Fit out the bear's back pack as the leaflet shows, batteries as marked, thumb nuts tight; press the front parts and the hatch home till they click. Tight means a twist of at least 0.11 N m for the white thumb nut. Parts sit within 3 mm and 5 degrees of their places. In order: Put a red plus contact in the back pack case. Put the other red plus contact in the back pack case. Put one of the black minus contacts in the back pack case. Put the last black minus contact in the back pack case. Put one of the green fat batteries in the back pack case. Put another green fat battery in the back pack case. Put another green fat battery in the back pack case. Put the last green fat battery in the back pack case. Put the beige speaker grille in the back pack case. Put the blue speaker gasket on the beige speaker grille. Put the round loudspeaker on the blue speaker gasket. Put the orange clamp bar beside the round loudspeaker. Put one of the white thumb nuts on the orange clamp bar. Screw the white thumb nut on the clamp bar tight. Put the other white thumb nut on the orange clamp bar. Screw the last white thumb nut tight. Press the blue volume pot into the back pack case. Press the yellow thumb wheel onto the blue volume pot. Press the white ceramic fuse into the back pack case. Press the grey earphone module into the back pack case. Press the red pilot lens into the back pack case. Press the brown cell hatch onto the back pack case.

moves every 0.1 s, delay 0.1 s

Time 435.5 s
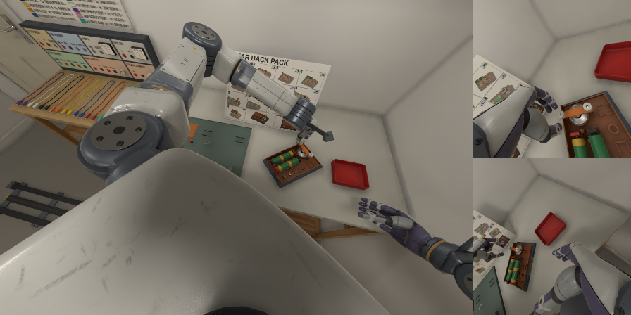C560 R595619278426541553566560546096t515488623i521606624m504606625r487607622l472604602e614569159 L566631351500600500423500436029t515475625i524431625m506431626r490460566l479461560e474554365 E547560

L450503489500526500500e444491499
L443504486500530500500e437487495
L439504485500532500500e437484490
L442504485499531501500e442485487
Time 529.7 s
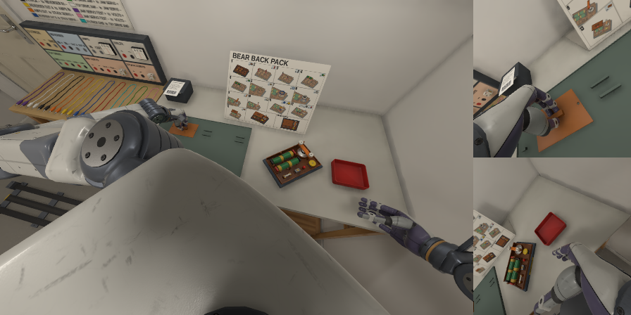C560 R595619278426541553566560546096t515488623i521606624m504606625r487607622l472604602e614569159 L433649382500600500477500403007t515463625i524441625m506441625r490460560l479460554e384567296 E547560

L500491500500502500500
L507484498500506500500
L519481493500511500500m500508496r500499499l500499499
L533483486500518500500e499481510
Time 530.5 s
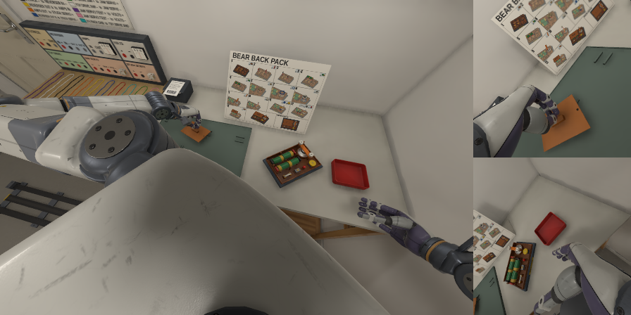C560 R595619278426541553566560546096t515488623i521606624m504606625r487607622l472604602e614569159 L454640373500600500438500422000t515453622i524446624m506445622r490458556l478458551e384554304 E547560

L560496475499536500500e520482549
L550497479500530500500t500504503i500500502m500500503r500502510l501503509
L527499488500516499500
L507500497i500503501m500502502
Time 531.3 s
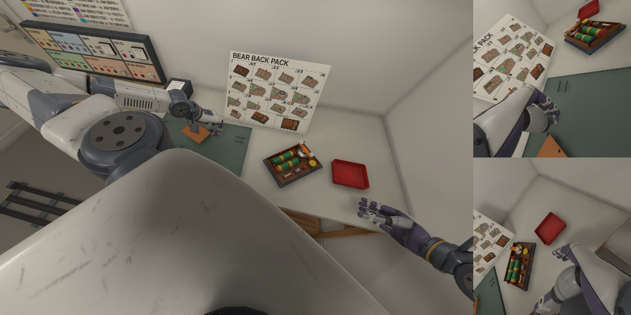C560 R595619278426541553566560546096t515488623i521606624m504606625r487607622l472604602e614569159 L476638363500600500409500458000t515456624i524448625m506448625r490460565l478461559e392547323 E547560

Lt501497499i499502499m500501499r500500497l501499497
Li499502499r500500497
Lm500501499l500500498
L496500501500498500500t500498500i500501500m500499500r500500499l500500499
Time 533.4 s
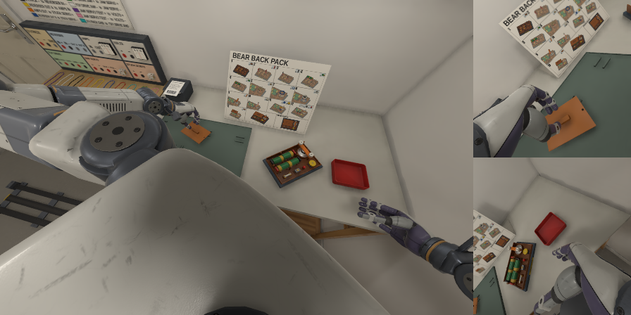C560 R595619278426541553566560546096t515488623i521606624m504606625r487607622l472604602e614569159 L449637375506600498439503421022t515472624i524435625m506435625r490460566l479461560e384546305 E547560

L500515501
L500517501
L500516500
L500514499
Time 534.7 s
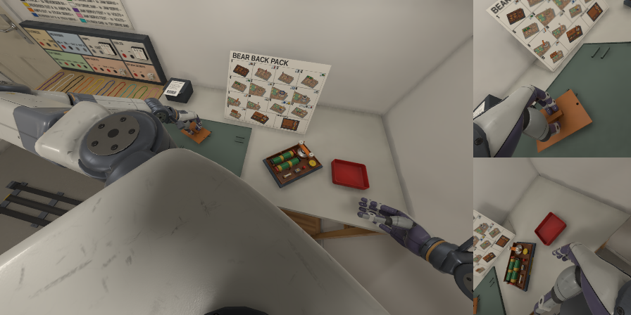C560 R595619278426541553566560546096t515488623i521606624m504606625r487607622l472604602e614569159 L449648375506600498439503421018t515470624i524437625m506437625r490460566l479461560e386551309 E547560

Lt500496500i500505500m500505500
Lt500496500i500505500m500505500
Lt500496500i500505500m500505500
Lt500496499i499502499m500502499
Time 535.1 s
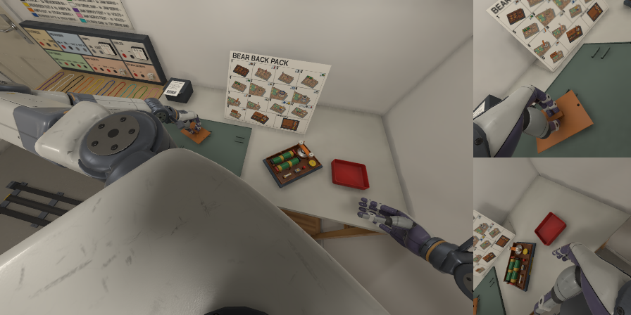C560 R595619278426541553566560546096t515488623i521606624m504606625r487607622l472604602e614569159 L449647375506600499439503421010t515467625i524442626m506442626r490460566l479461560e386551309 E547560

Lt501487496i498505498m499505497r500500498l500500498
Lt502479492i498509496m499509495r500500497l500500497
Lt503478491i498510495m499511494r500500497l501500497
Lt503478491i498512495m500512494r500500497l501499497
Li498512496r500500497
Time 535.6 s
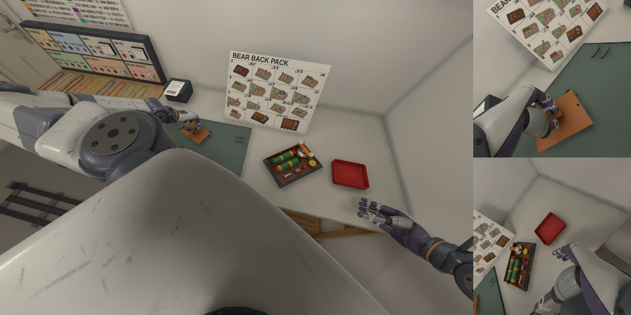C560 R595619278426541553566560546096t515488623i521606624m504606625r487607622l472604602e614569159 L449648375506600498439503421007t515465624i524443625m506443625r490460563l479461557e386551309 E547560

L500500500m499511495r500500497l500500498
Lr500500497l500500498
hold
L500499500i497511496r500499497l500499498
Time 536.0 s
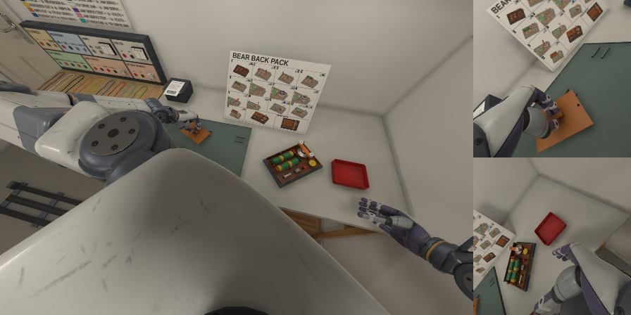C560 R595619278426541553566560546096t515488623i521606624m504606625r487607622l472604602e614569159 L449648375506600499439503421007t515465624i524444625m506443625r490460560l479460554e386551309 E547560

L500494500500501500500e499497498
L502487499500502500500
L512482495500507500500i498512495r499499499l500499499
L524481490500513500500
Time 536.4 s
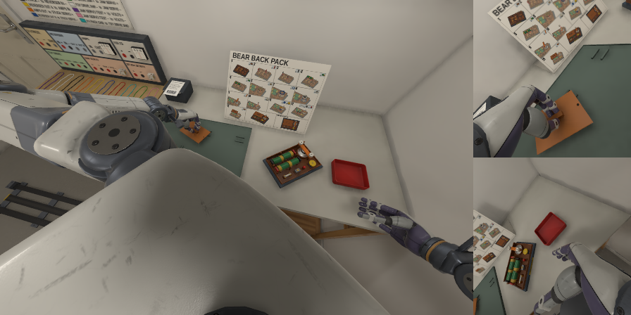C560 R595619278426541553566560546096t515488623i521606624m504606625r487607622l472604602e614569159 L449645375506600498438503422007t515464624i523443626m506443625r490459557l479459552e385549309 E547560

L539486484501521501500e509485521
L550492480501527501500r500498499e513494528
L557495477500532501500e517501534
L559496475500533501500e520505537
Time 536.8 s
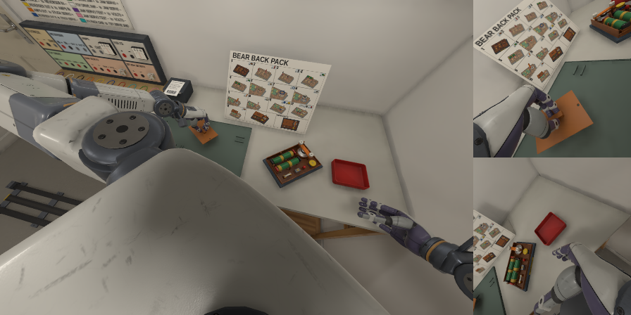C560 R595619278426541553566560546096t515488623i521606624m504606625r487607622l472604602e614569159 L463639369505600498419503441006t515465624i524443625m506443625r490458556l478459551e388544316 E547560

L559496475500533500500e523509539
L559496475500533500500
L559496475501534500500
L560496475501534500500
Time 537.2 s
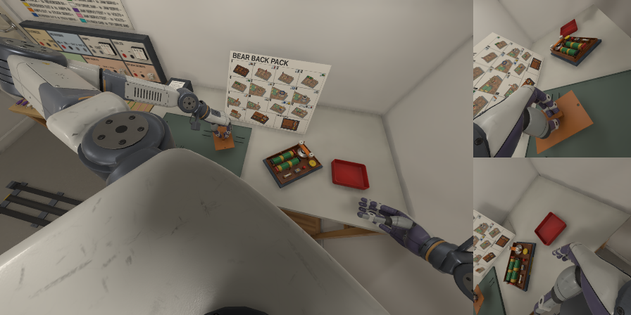C560 R595619278426541553566560546096t515488623i521606624m504606625r487607622l472604602e614569159 L487638359502600496401502485006t515465624i524443625m506443625r490457556l478459551e398547332 E547560

L559496476501533500500
L559495475501533500500
L559495475501533500500
L559496474501533500500e569506535
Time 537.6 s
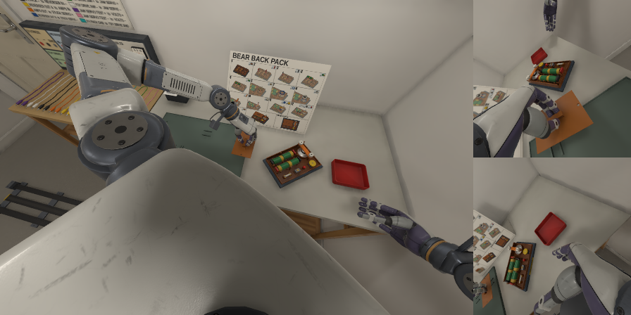C560 R595619278426541553566560546096t515488623i521606624m504606625r487607622l472604602e614569159 L512636349500600498405501532006t515465624i524443625m506443625r490457556l478459551e418550351 E547560

L558496475501533500500e574504529
L557496476501532500500
L553496478501529499500t501478492
L545498480500525499500
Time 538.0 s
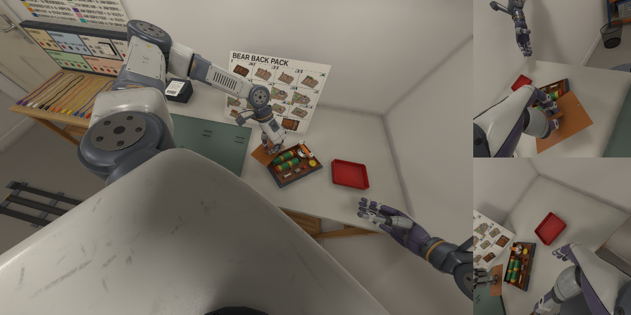C560 R595619278426541553566560546096t515488623i521606624m504606625r487607622l472604602e614569159 L536634339499600499431500572006t515465624i524443625m506443625r490457556l478459551e448552363 E547560

L534500485500518499500
L523502489500511500500e533502500
L513504495501506499500e521502499
L505505499501504499500
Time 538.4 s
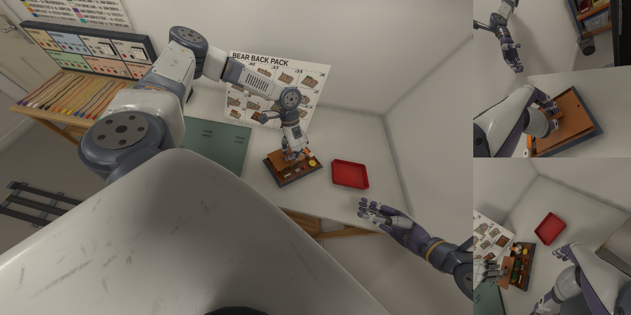C560 R595619278426541553566560546096t515488623i521606624m504606625r487607622l472604602e614569159 L551634332500600499453500588007t514465624i524444625m506443625r490457556l478459551e468555365 E547560

L501504500
L500501500
hold
hold
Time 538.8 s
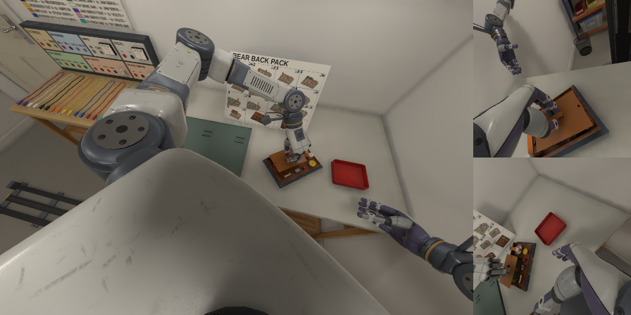C560 R595619278426541553566560546096t515488623i521606624m504606625r487607622l472604602e614570159 L552636332500600500457500590007t514465624i524444625m506443625r490457556l478459551e471557365 E547560

hold
L499501501499499501500
L498502501499496501500
L497504501499496501500t503478491
L498505501
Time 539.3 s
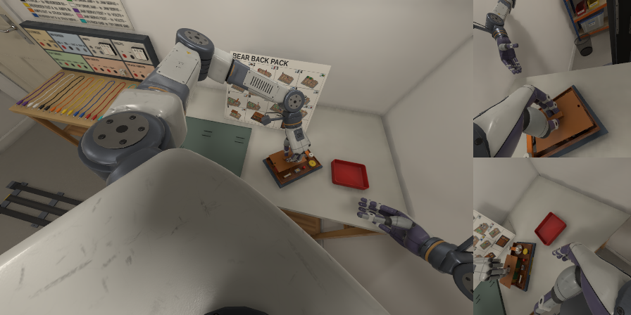C560 R595619278426541553566560546096t515488623i521606624m504606625r487607622l472604602e614570159 L552636332500600499454500589007t514465624i524444625m506443625r490457556l478459551e470557365 E547560

L500506501500499500500
L501506500
hold
hold
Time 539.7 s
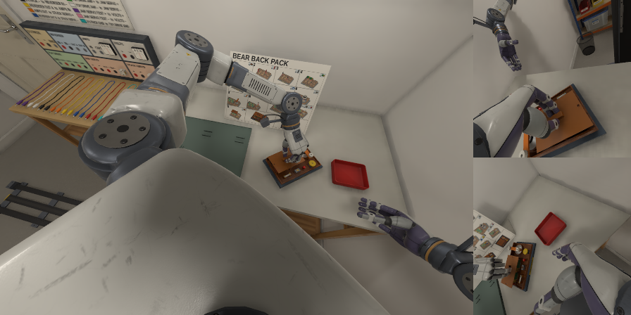C560 R595619278426541553566560546096t515488623i521606624m504606625r487607622l472604602e614570159 L552639332499600499452501588006t514465624i524444625m506443625r490457556l478459551e470558364 E547560

L499500500
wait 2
L500501500
L500503500
L500505500
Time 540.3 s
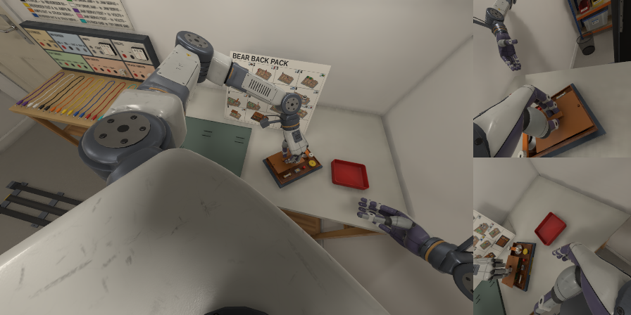C560 R595619278426541553566560546096t515488623i521606624m504606625r487607622l472604602e614569159 L551639332499600499452501588006t514465624i524444625m506443625r490457556l478459551e470558364 E547560

L500507500
L500509500
L500511500
L500513500
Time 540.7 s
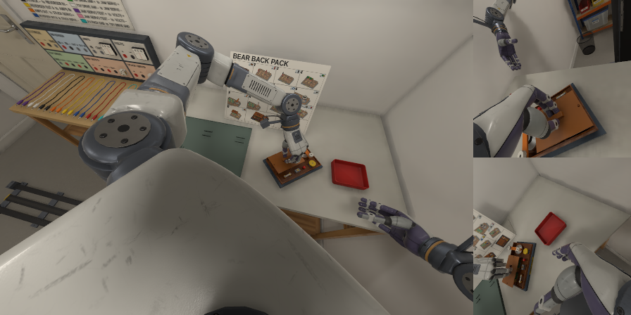C559 R595619278426541553566560546096t515488623i521606624m504606625r487607622l472604602e615570159 L552640332500600499452501588006t514465624i524444625m506443625r490457556l478459551e470559365 E547560

L499515500
L499516500
L499514501
L499511501
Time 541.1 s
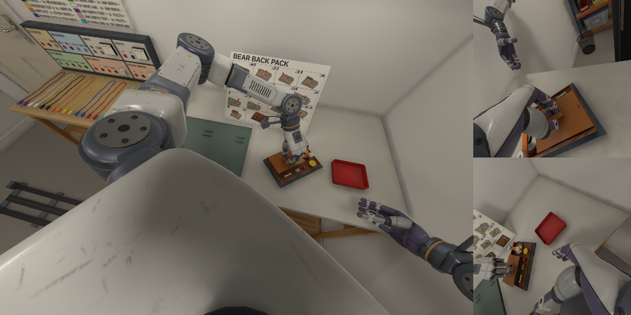C559 R595619278426541553566560546096t515488623i521606624m504606625r487607622l472604602e615570160 L553640333500600500452500588006t514465624i524445625m506444625r490457556l478459551e471559365 E547560

L499509501
L499506501
L499504500
L499501500e500496501
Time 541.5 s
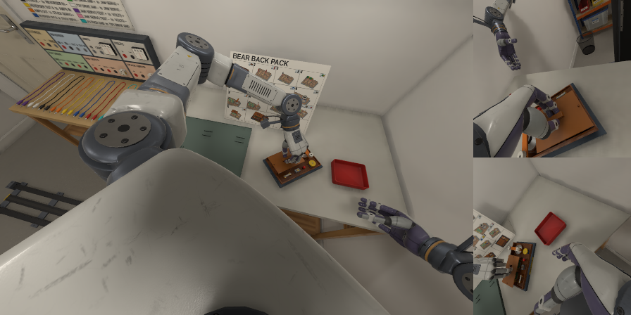C559 R595619278426541553566560546096t515488623i521606624m504606625r487607622l472604602e614570159 L552640332500600499452500588006t514465624i524444625m506444625r490457556l478459551e470559365 E547560

hold
hold
hold
hold
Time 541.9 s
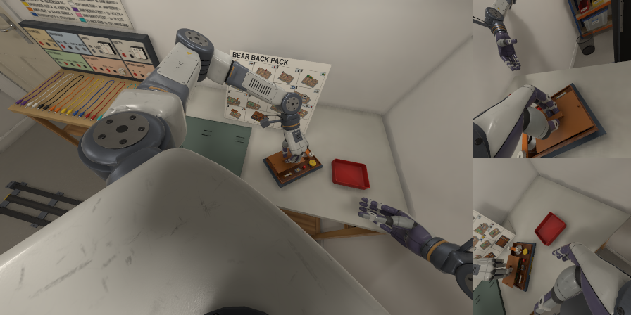C560 R595618278426541553566560546096t515488623i521606624m504606625r487607622l472604602e614569159 L552639332499600499452500588006t514465624i524444625m506444625r490457556l478459551e470557365 E547560

hold
Lt502486496i499506498m500507497
Lt500498500i500501500m500501500
Lt500502500i500498500m500498500
Lt500503500i500496500m500496500
Lt500504500i500496500m500496500
Li500497500
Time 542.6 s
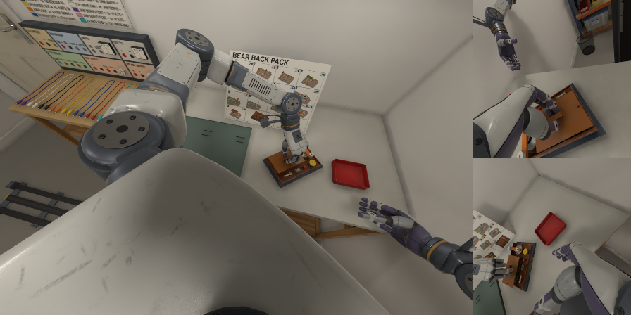C560 R595618278426541553566560546096t515488623i521606624m504606625r487607622l472604602e614569159 L552639332499600499452500588011t514467624i524441625m506441625r490457556l478459551e470557365 E547560

Lm500498500
Lt501504500i500498500m500498500
Li500499500
Lt501504500
L500499501
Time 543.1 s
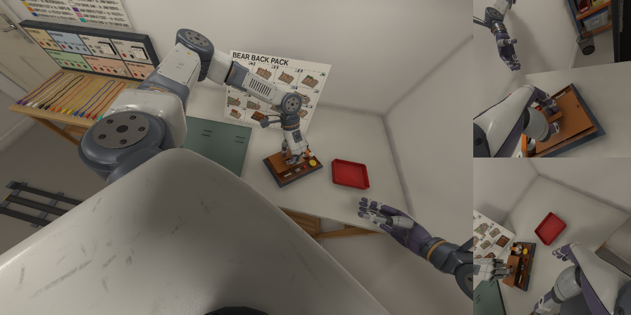C560 R595618278426541553566560546096t515488623i521606624m504606625r487607622l472604602e614569159 L551639332499600499452500588017t514470623i524439625m506438625r490457556l478459551e470557365 E547560

L501495501
L501490500t501501501i500498500r500503510l501502508
L500486500t501494499i499501499m500502499r500503509
L500487500t501500500i500499500m501499500r500502508
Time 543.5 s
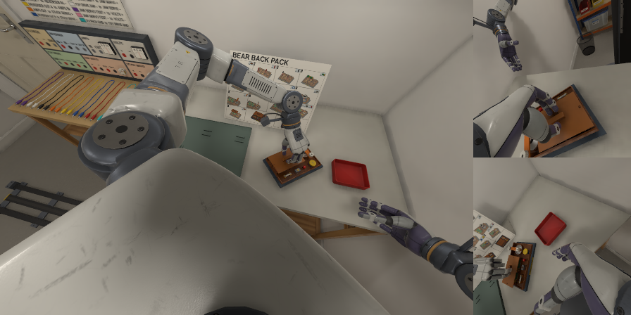C560 R595618278426541553566560546096t515488623i521606624m504606625r487607622l472604602e614569159 L552636332499600499452501588020t515473624i524438625m506438625r490459562l479460556e470556365 E547560

L500492500t501494499i500502500m500502499r500500501l500500501
Lt501489497i499505499m500505498r500500497l500500498
Lt501485496i499507498m500507497r500500497
Lt499504502i500496501m500496502r500500502l500500501
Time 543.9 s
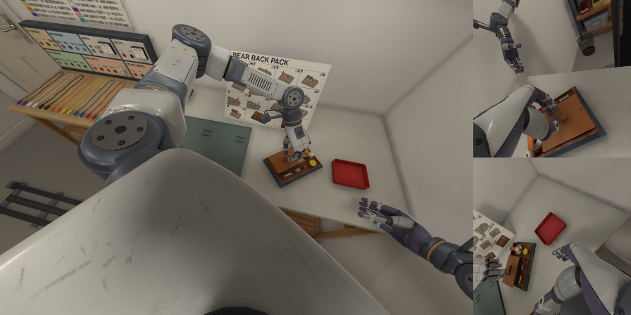C560 R595618278426541553566560546096t515488623i521606624m504606625r487607622l472604602e614569159 L552634332499600499452500588006t516463622i523442624m506442623r490460563l479461558e469555365 E547560

Lt499513504i501490502m500490503r500500502
L500496500t499525503i501479501m500479502r500500502
L500490500t500526500i500476500m500476500r500500501
L499482500t500519500i500482500
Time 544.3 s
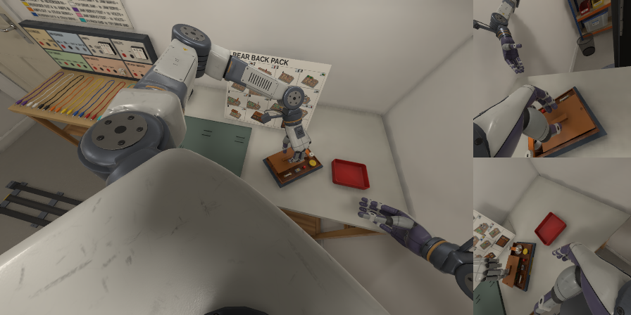C560 R595618278426541553566560546096t515488623i521606624m504606625r487607622l472604602e614569159 L552632332499600499452501588037t515478625i524427625m506427626r490460565l479461559e469555365 E547560

L496476499
L486471497e482484501
L475470496e473483500
L464471495e463485498
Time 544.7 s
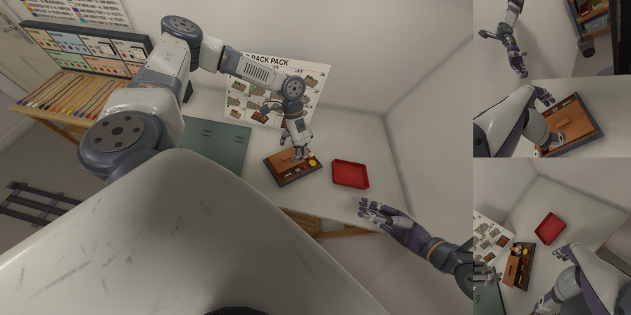C560 R595619278426541553566560546096t515488623i521606624m504606625r487607622l472604602e614569159 L548623331500600499452500588065t515493625i524414626m506413625r490460566l479461559e464551365 E547560

L458474493e456489496
L457477493e453492492
L459480493e456494490
L465483494
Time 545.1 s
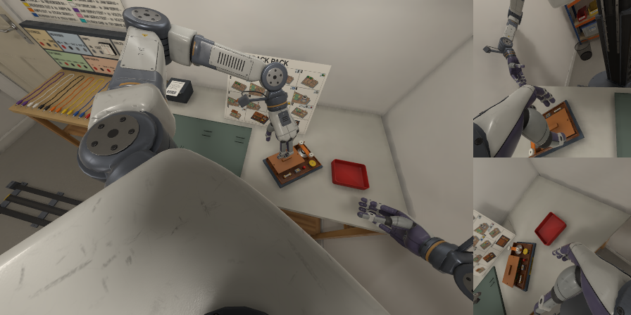C560 R595619278426541553566560546096t515488623i521606624m504606625r487607622l472604602e614569159 L531613329500600500452500588065t515493625i524414626m506413625r490460566l479461559e447546363 E547560

L472486495
L481490497
L488494499
L493497500
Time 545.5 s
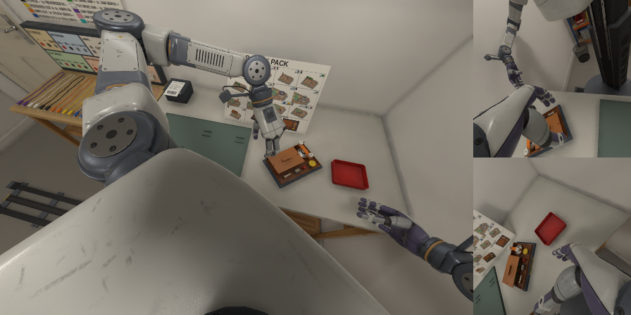C560 R595619278426541553566560546096t515488623i521606624m504606625r487607622l472604602e614570159 L521608327500600499452500588065t515493625i524414626m506413625r490460566l479461559e434545359 E547560

hold
hold
hold
hold
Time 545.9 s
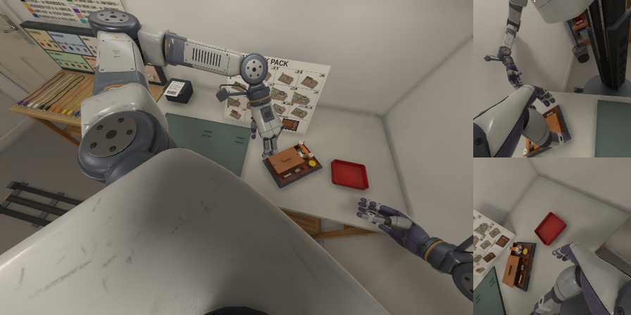C560 R595619278426541553566560546096t515488623i521606624m504606625r487607622l472604602e614570159 L519607327499600499452500588065t515493625i524414626m506413625r490460566l479461559e432545358 E547560

hold
hold
hold
hold
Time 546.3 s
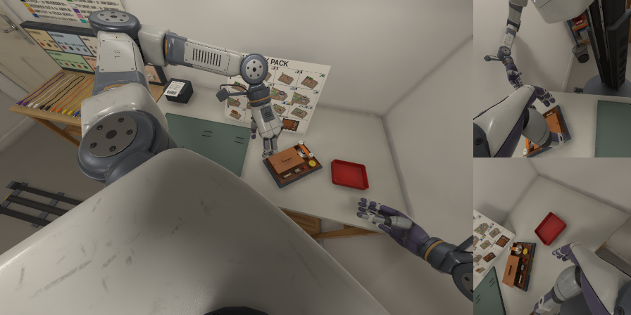C560 R595619278426541553566560546096t515488623i521606624m504606625r487607622l472604602e614570159 L519607327499600499452500588065t515493625i524414626m506413625r490460566l479461559e432545358 E547560

hold
hold
hold
hold
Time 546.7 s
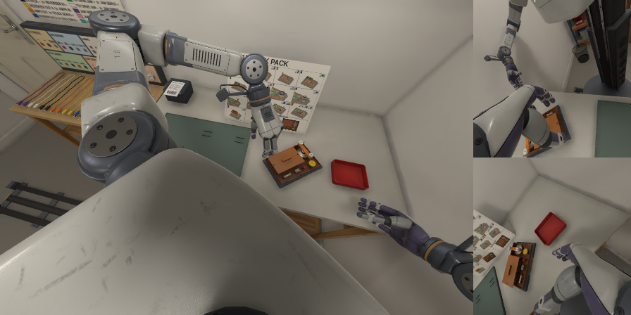C560 R595619278426541553566560546096t515488623i521606624m504606625r487607622l472604602e614570159 L519607327499600499452500588065t515493625i524414626m506413625r490460566l479461559e432545358 E547560

done
